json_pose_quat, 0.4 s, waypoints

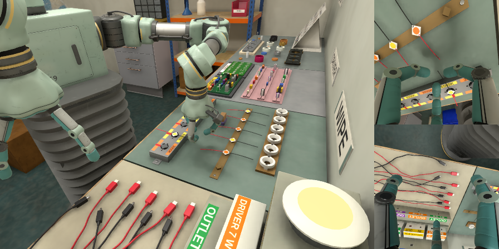R 433 -132 224, 0 0 -100, 0 100 0, 142, tips 0 -82 147, 71 41 147, -71 41 147. L 446 234 55, -4 6 -100, 37 -93 -7, 30, tips 0 23 132, 20 -11 133, -20 -12 133. Base. Camera 837 -156 470, -62 55 -56, 69 72 -6
{"right": {"position": [0.433, -0.132, 0.224], "rotation": [0.001, -0.001, -1.000, 0.000], "gripper": 0.142, "thumb": [0.000, -0.082, 0.147], "index": [0.071, 0.041, 0.147], "middle": [-0.071, 0.041, 0.147]}, "left": {"position": [0.446, 0.234, 0.055], "rotation": [0.034, -0.981, -0.189, 0.014], "gripper": 0.030, "thumb": [0.000, 0.023, 0.132], "index": [0.020, -0.011, 0.133], "middle": [-0.020, -0.012, 0.133]}, "base": [0.000, 0.000, 0.000]}

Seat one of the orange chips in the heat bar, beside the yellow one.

{"right": {"position": [0.432, -0.133, 0.224]}, "left": {"position": [0.528, 0.263, 0.033], "rotation": [0.005, -0.976, -0.217, 0.000], "index": [0.018, -0.011, 0.133], "middle": [-0.020, -0.011, 0.133]}}
